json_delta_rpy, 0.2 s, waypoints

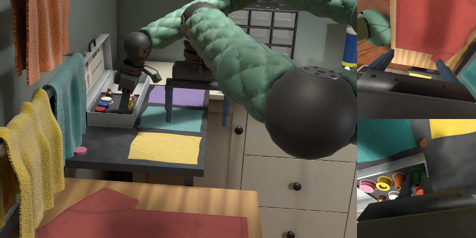R 884 -377 59, 21 0 -98, 0 100 0, 24. L 620 160 252, 0 0 -100, 100 0 0, 110. Base. Camera 562 1331 708, 8 -93 -37, -99 -10 4

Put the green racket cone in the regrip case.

{"right": {"position": {"x": 0.3, "y": -0.1, "z": -3.0}, "rotation": {"roll": 0.0, "pitch": 0.1, "yaw": 0.0}, "grip": 0.21}, "left": {"position": {"x": 0.1, "y": 0.1, "z": -0.2}}}
